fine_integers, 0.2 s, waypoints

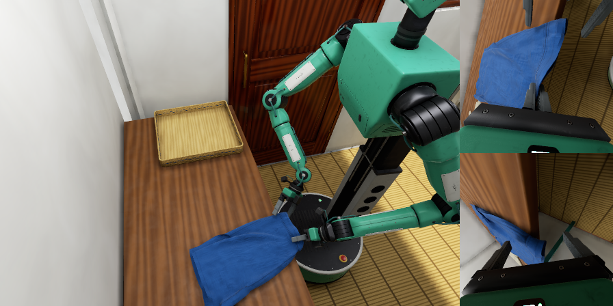R 365 145 809, 52 53 -67, -70 -19 -69, 108. L 343 282 825, 72 -19 -67, -70 -19 -69, 5. Base. Camera 693 741 1944, -9 -66 -75, -99 12 1
36461,14535,80851,-19425,12537,-2010,10804,34339,28219,82477,-19169,17222,-10249,536,0,0,0

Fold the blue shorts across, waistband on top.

36638,14732,80413,-19417,12528,-2009,10804,33071,28116,82298,-19181,17242,-10245,0,9,1,1
